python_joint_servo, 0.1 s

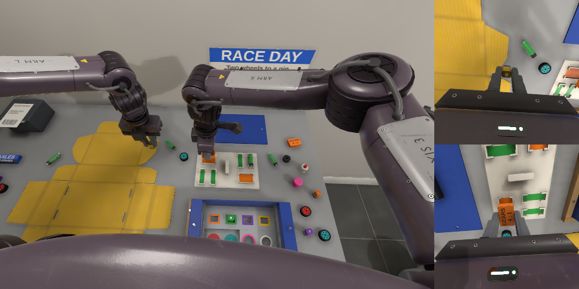R joints 90 -5 -109 72 -72 6 73, 463 81 63, 0 0 -100, -100 -8 0, 29. L joints 103 52 -124 102 -65 3 -37, 467 280 74, 0 0 -100, 8 -100 0, 19. Torso joints 723. Base. Head 7 57. Camera 126 11 640, 54 6 -84, 12 -99 0
right.servo_j([1.567, -0.095, -1.906, 1.251, -1.248, 0.097, 1.282])
right.gripper.move(0.029)
left.servo_j([1.805, 0.902, -2.170, 1.774, -1.136, 0.058, -0.647])
left.gripper.move(0.019)
torso.move(0.723)
base.move(0.000, 0.000, 0.000)
head.move(0.121, 0.994)

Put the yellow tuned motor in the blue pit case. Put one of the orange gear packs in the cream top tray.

right.gripper.move(0.025)
left.gripper.move(0.000)
